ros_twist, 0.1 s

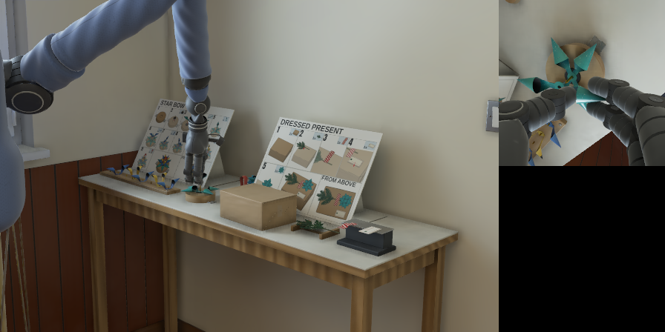R 256 -733 87, 31 -2 -95, -86 42 -29, 11, tips 0 -17 176, 15 16 178, -15 17 178. Base. Camera -2056 -442 645, 96 -19 -22, -19 -98 1

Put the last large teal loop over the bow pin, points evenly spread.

twist: {linear: {x: 0.002, y: 0.005, z: -0.006}, angular: {x: 0.00, y: -0.04, z: -0.04}}
gripper: {position: 0.009}
thumb: {thumb_x: 0.000, thumb_y: 0.000, thumb_z: 0.000}
index: {index_x: 0.000, index_y: 0.000, index_z: 0.000}
middle: {middle_x: 0.000, middle_y: 0.000, middle_z: 0.000}
cmd_vel: {linear: {x: 0.000, y: 0.000}, angular: {z: 0.00}}
